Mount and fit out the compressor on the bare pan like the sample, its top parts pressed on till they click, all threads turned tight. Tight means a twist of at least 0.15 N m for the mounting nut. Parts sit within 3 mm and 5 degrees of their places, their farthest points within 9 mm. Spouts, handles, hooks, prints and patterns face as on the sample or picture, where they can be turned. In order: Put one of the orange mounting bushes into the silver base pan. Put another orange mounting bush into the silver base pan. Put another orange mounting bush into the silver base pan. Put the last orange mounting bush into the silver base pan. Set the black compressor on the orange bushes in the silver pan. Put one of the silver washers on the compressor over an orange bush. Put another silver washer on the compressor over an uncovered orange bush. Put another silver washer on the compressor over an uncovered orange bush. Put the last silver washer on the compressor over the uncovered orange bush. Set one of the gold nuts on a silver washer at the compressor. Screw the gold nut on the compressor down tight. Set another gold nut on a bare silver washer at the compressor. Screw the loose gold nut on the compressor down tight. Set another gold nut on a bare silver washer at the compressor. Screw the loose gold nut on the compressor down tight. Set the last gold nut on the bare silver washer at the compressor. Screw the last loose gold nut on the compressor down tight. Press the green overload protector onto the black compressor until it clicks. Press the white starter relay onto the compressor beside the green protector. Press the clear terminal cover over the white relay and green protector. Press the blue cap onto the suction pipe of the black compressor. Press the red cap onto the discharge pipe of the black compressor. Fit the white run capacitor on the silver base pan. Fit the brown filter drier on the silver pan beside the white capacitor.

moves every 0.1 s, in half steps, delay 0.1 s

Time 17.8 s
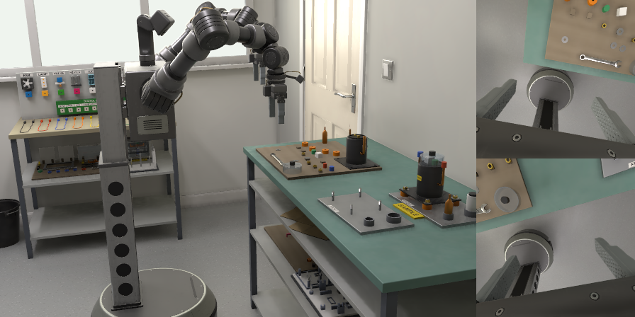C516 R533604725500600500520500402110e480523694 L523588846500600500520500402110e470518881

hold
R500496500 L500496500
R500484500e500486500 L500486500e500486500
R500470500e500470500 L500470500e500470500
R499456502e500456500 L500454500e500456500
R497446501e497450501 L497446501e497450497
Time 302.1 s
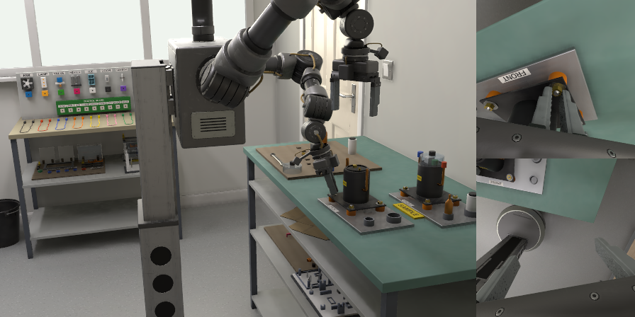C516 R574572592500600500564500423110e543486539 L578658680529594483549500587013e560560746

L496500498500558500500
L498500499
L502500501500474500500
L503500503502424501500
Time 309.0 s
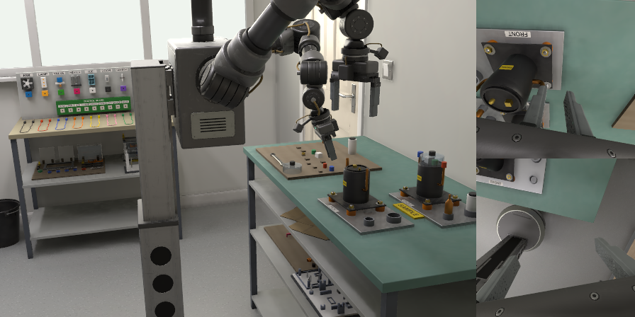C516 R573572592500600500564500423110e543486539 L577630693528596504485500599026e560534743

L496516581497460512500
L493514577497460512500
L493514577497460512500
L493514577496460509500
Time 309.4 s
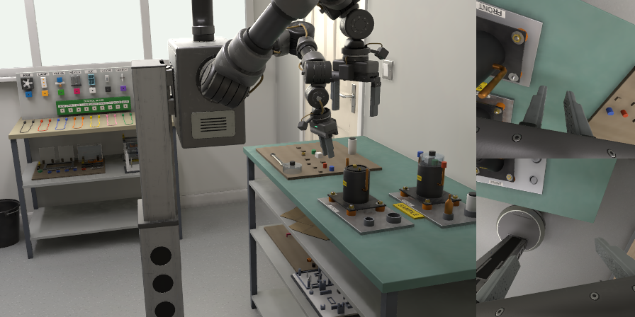C516 R574572592500600500564500423110e543486539 L576633709518598508458500591026e555537755

L495514578494460508500
L495514578493462510500
L494514580493462510500e462508562
L493514577494462508500e462510558
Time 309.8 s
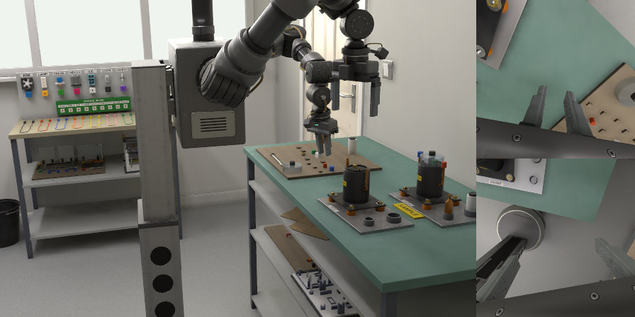C516 R574572592500600500564500423110e543486539 L575636725509599508435500576026e548539769

L494514576492460508500e457508560
L496514576492460508500
L495514578491460507500
L495514578491460507500
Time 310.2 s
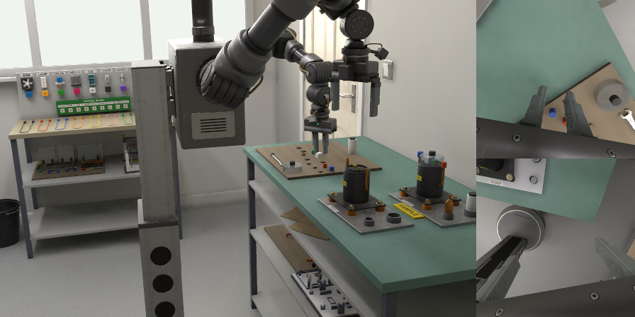C516 R574572592500600500564500423110e542486539 L574639740503600504417500556026e540542780

L493514577491462505500
L496512576489462504500
L494512576489462504500
L495514578489460504500
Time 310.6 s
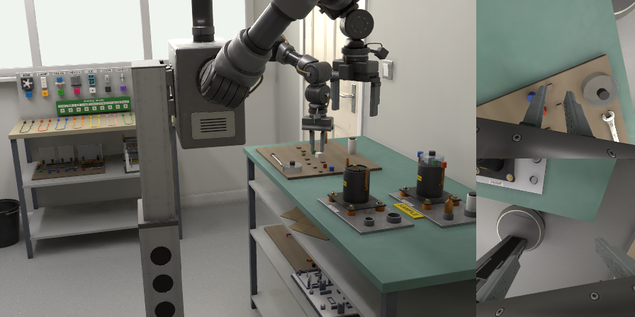C516 R574572592500600500564500423110e543486539 L573642756499600496405500531026e530545790

L495514578490460502500
L495514578488460502500e453512534
L493514577489460500500e455508529
L493514577489462500500
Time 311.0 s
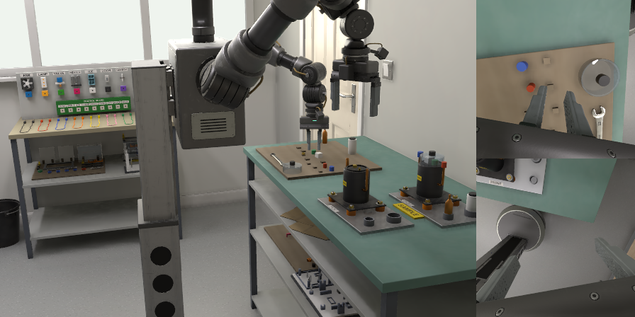C516 R574572592500600500564500423110e542486539 L572645771499599488400500504026e520548797

L495514578489460500500
L495516578490460498500
L496514576490460498500
L494514576488462497500
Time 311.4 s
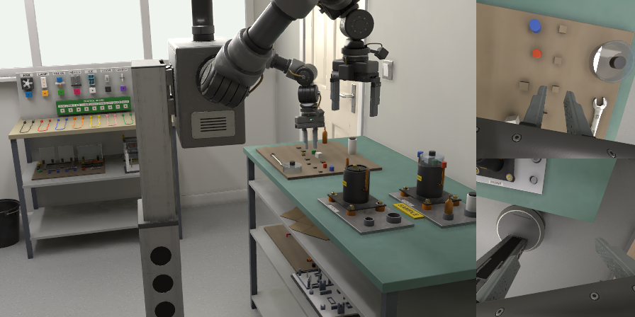C516 R574572592500600500564500423110e543486539 L571648787505598481403500476026e513551801

L494514576489462495500
L495514578490460493500
L496514576492460494500
L495512578492460494500
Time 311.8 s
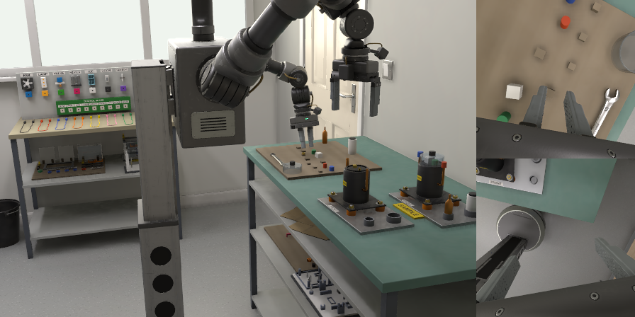C516 R574572592500600500564500423110e543486539 L570651803514596476413500451026e506555804

L494512574492464494500
L495514567492466494500
L497520547495476496500
L497526527497486497500
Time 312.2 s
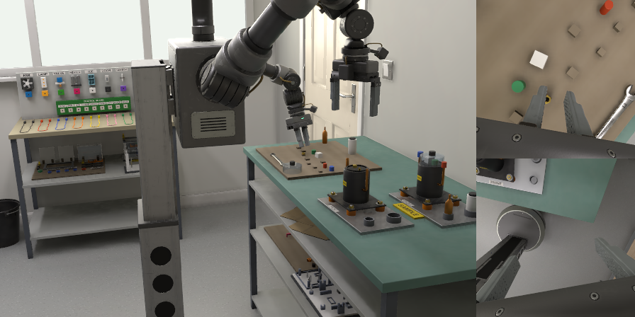C516 R574572592500600500564500423110e543486539 L569654816523594475427500432026e504559804

L500520511
hold
hold
hold
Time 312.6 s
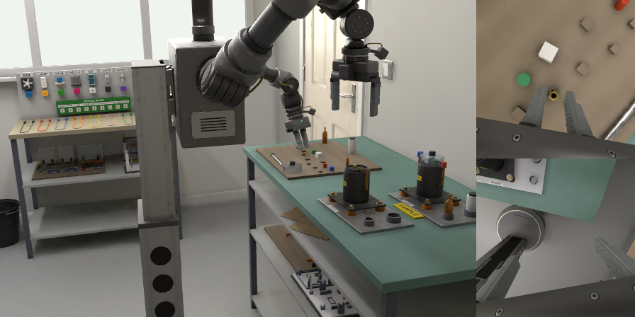C516 R574572592500600500564500423110e543486539 L569656817524594475428500431026e504561804

hold
L500512500
L501524498
L501528498502500501500
L501520498
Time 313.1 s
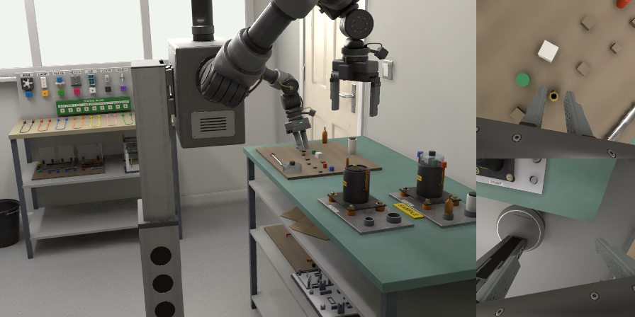C516 R574572592500600500564500423110e543486539 L569659817524594475428500431026e505563803

L500510500
hold
hold
L500500500500500500483
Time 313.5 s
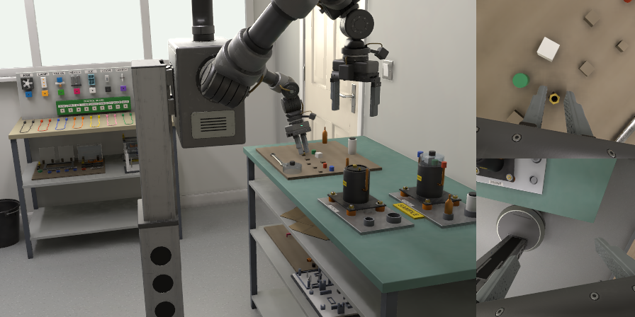C516 R574572592500600500564500423110e543486539 L569661817524594476428500431026e506564803

L500500500
hold
hold
hold
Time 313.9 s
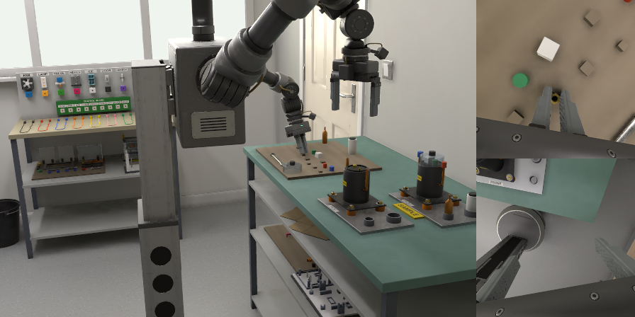C516 R574572592500600500564500423110e543486539 L569661817524594476428500431013e506564803

hold
L502474494
L507452483500502500500e489466511
L521452450500508500500e496462505
L534468416500514500500
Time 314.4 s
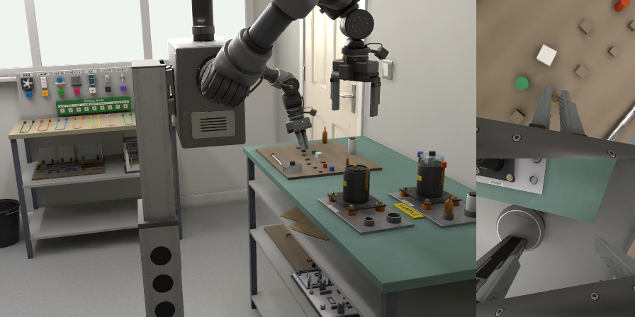C516 R573572592500600500564500423110e543486539 L570655813523594475427500432013e504559804

L546476393500518500500
L549480390500518500500
L550480389500518500500
L547480390498518499500
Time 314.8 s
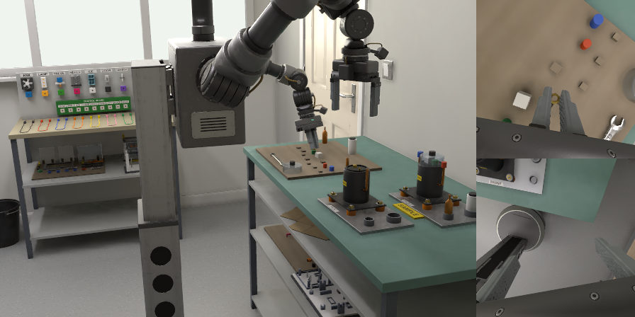C516 R574572592500600500564500423110e543486539 L580650792520594473419501441013e510557802

L546478392498518499500
L546478393500516500500e556490472
L540482406499514502500e555488469
L531488428499512502500
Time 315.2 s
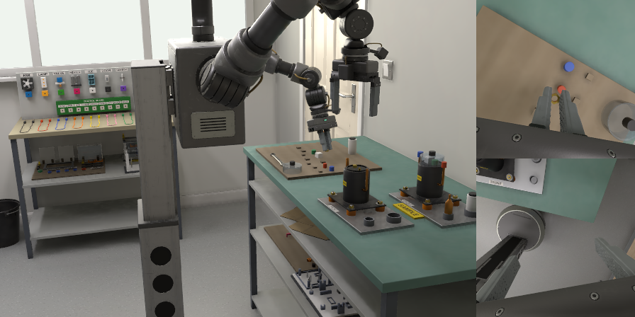C516 R573572592500600500564500423110e543486539 L589646771517594471413500451013e520556797

L518494458
L506498485
hold
hold
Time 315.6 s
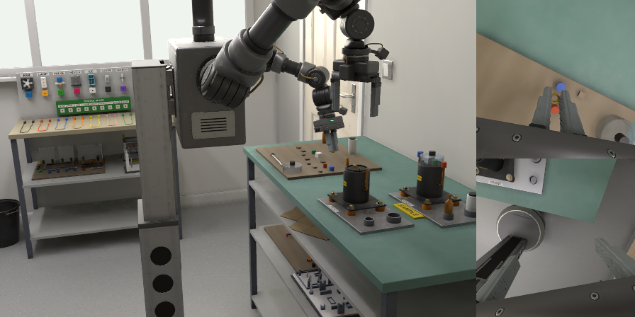C516 R574572592500600500564500423110e543486539 L591646766515594470411500454013e524555794

hold
B500500495
B500500481
R499500497 L501500498 B500500462
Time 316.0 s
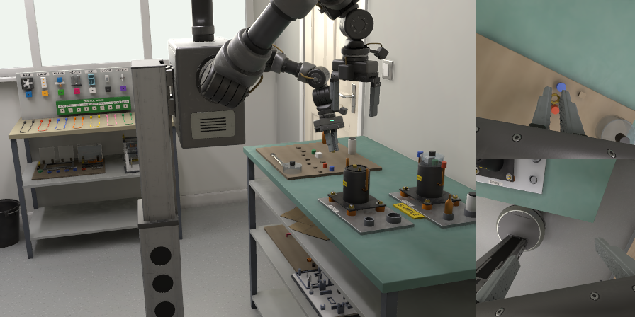C516 R573572590500600500563500422110e541486537 L593646764515594469411500455013e526555793

L502498494 B500500447
L501498492 B500500441
L501498494503502499500 B500500446
B500500460
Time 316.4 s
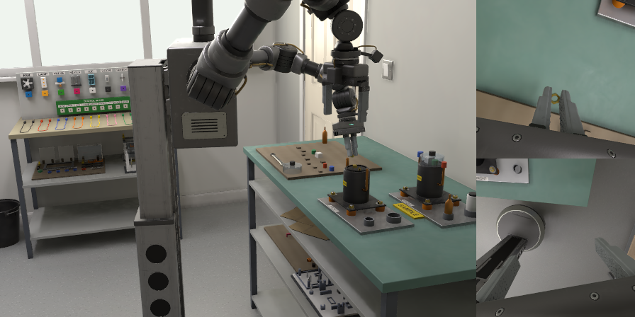C516 R562572573500600500550500413110e522486527 L610645741510594468405500470013e549555781

B500500480
L499502508
R501498509 L498502510497498501500
hold
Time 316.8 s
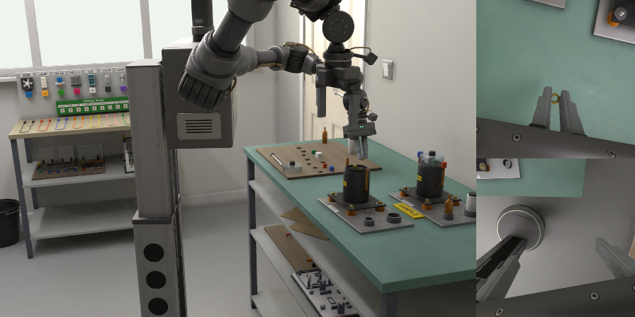C516 R559572571500600500547500412110e518486525 L613646737509594467403500474013e553555779

hold
hold
hold
hold
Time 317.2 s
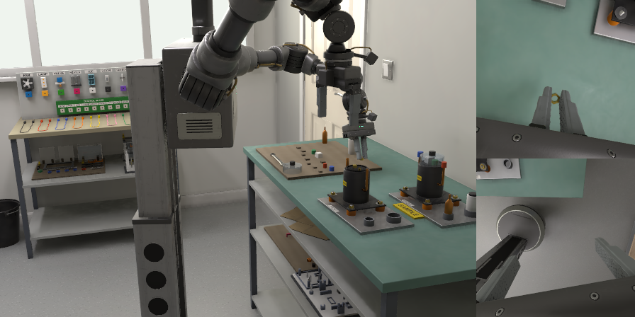C516 R559572570500600500547500412110e518486525 L613645736509594467404500473013e553555779

hold
L495500476500504500500
L488500447500508500500
L480500415500514500500
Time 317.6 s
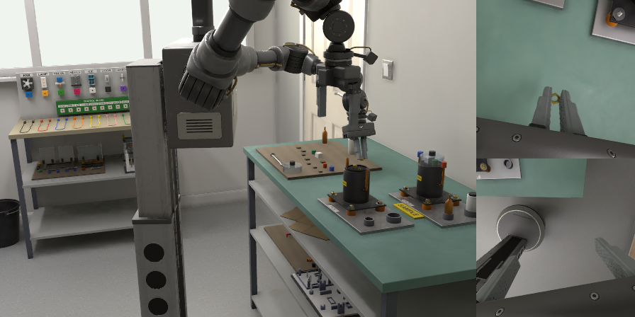C516 R559572571500600500547500412110e518486525 L612646732508594467403500476013e554556778

L475500400500518500500
L472500388500520500500
L472502388500518500500e534504456
L472502388498518499500e539500449
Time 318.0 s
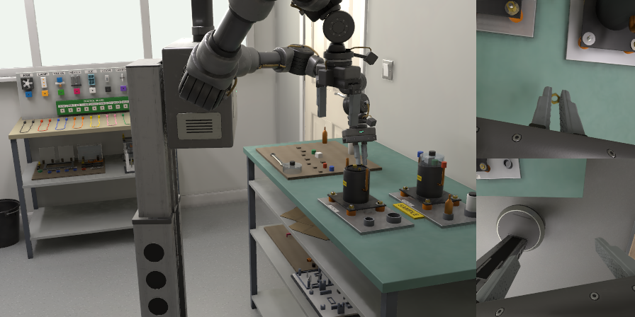C516 R559572571500600500547500412110e518486525 L607646711504594467401500488013e560557771

L474502389498520499500e540504443
L475502391500520500500
L476508405499516502500
L485522439
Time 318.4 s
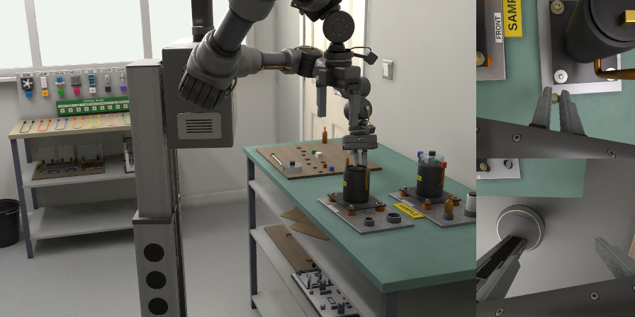C516 R559572571500600500547500412110e518486525 L601647690500594466400500501013e567558759

L493534475500504500500
L499528497
hold
L499502502
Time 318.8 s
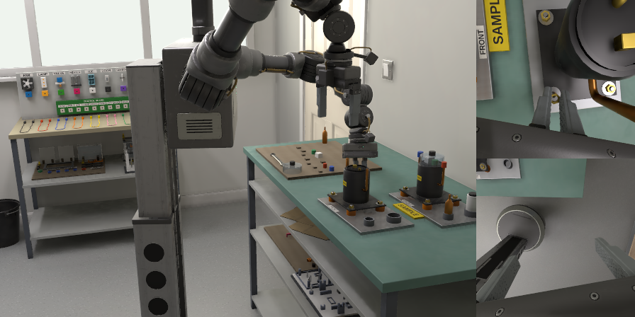C516 R559572571500600500547500412110e518486525 L601652686499594466400500503013e568562756

hold
hold
L500502500
L502506501
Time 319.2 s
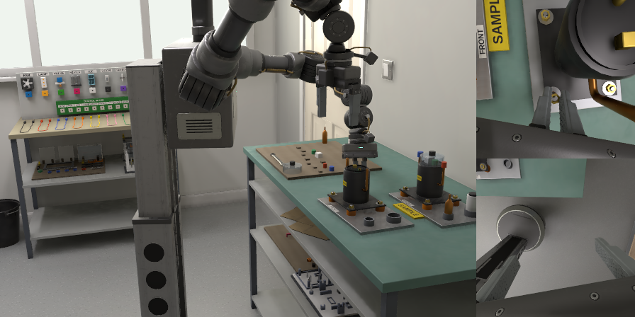C516 R559572570500600500547500412110e518486525 L601652686499594466400500503013e568562756

L500510500
L500512500
L500512500
L500510500
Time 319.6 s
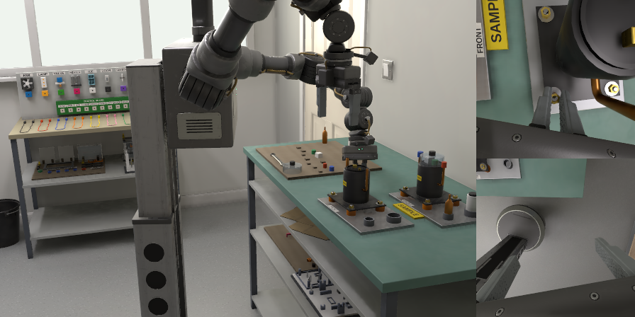C516 R559572571500600500547500412110e518486525 L601654686499594466400500503013e568563755

L498510499
L498510499
L500512500
L500512500
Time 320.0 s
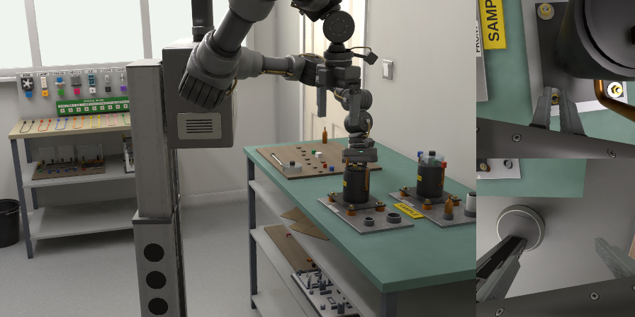C516 R559572571500600500547500412110e518486525 L601656686499594466400500503013e568565755

L500512500
L500500500
hold
hold
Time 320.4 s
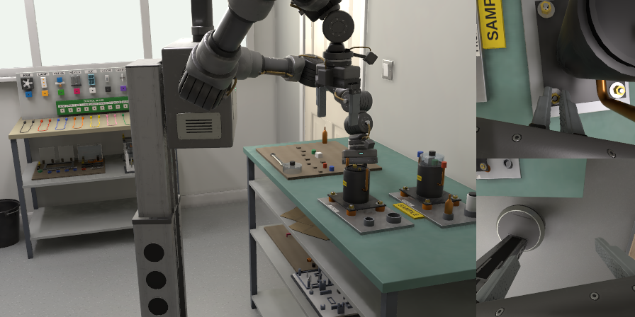C516 R559572571500600500547500412110e518486525 L601657686499594466400500503013e568565755

hold
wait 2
L498500499500506500500
L498502499500534500500
L496502500500566500500
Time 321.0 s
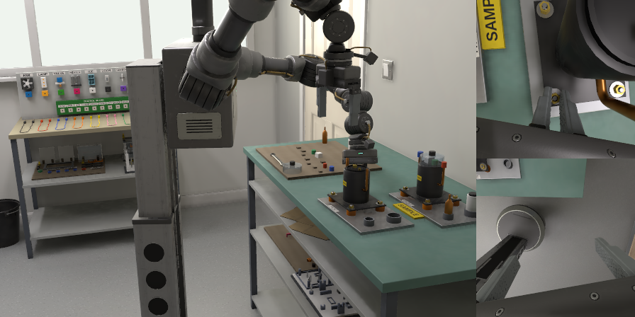C516 R559572571500600500547500412110e518486525 L601657686496594466401500511013e569565754

L493504501500596500500
L493504501500612500500
L492504503500608500500e534464399
L494502504500596500514
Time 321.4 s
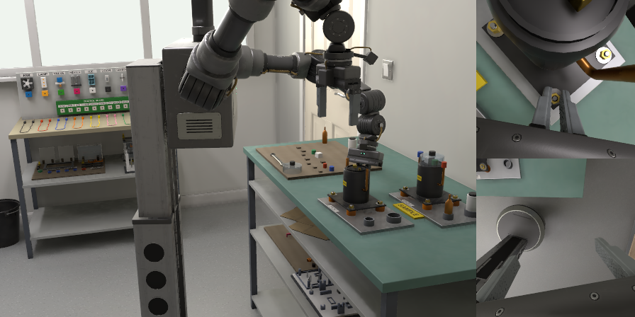C516 R559572571500600500547500412110e518486525 L600657687477594474425500566013e574561743

L497502503501564498500
L497500501501522498500
L499500497498462499500
L501500498498412499500
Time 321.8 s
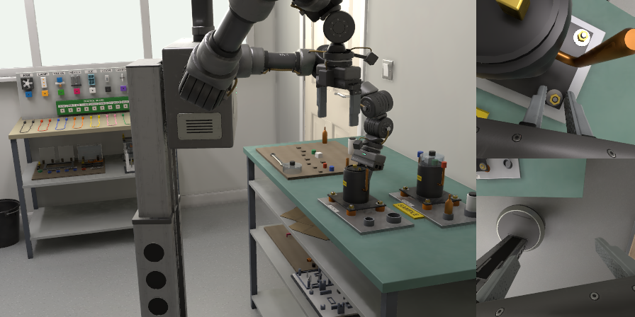C516 R559572570500600500547500412110e518486525 L599657686472594481445500583027e577557732

L504500500500386500500
L507498499500384500500e463534597
L505498498500400500500
L504498495498418499483
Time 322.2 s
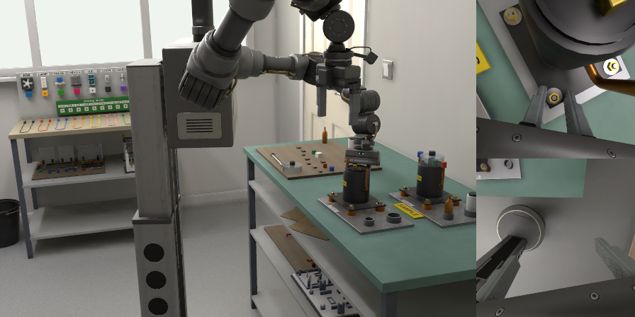C516 R559572571500600500547500412110e518486525 L600657687492594467403500523027e570564752

L502500496498450499500
L501500498500484500500
L499500502500540500500
L495502502500588500500
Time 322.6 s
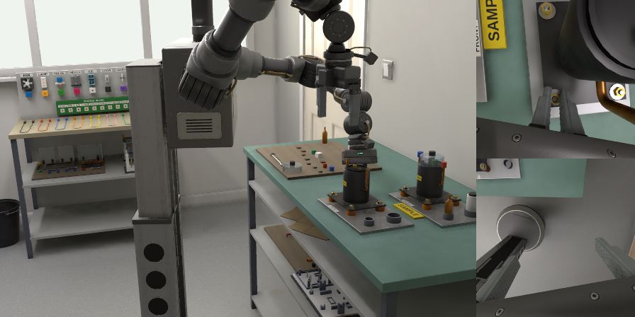C516 R559572571500600500547500412110e518486525 L601657686497594466401501510013e569565754

L492502503502614501500e541458413
L494502504502618501497
L496502505500604500497
L496500505500580500514
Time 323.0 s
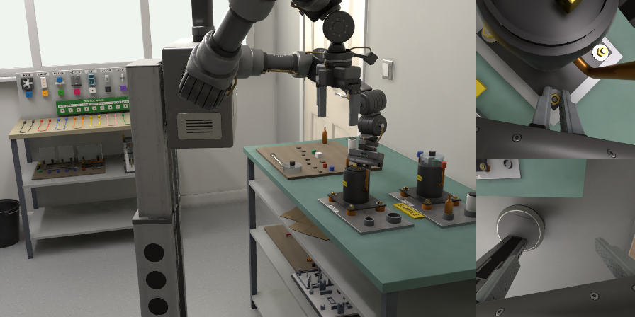C516 R559572570500600500547500412110e518486525 L599657687473594478435500576013e576558736

L498500504501550498500
L499500502501516498500
L501502498500460500500
L502502496500412500500
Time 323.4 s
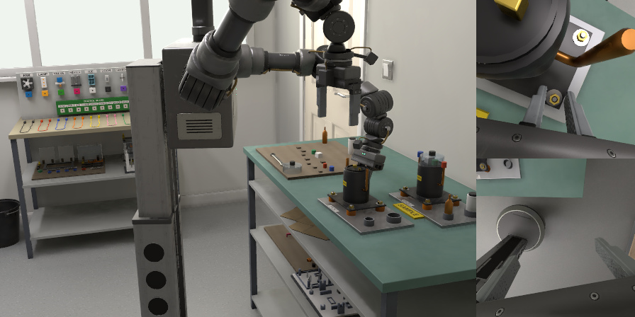C516 R559572570500600500547500412110e518486525 L599657686471594482445500584027e577557732

L504502500500386500500e463536612
L506498501498382499500
L505498498498396499500
L503498497498418499483
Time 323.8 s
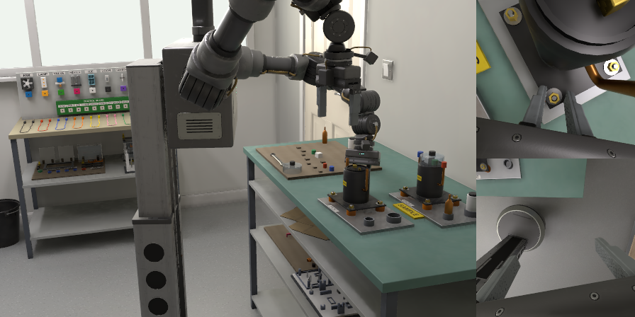C516 R559572571500600500547500412110e518486525 L600657687493594467402500522027e570565752

L503498497500452500500
L501500498500484500500
L499500497500540500500e515482476
L494502499500588500500
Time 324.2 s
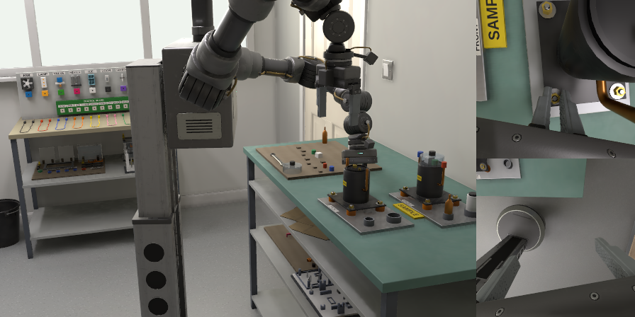C516 R559572571500600500547500412110e518486525 L601657686497594466400501510013e568566754

L493502501500616500500
L492502503500616500497
L494502504500604500497e534464399
L495502502500580500514
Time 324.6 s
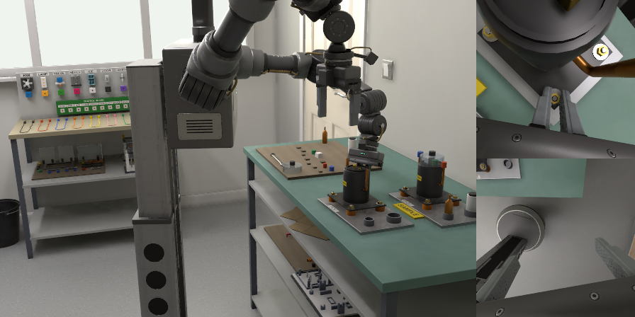C516 R559572570500600500547500412110e518486525 L600657687474594477435500576013e576559736

L497502503501550498500
L497502501501514498500
L499500497501460498500
L502500496500414500500
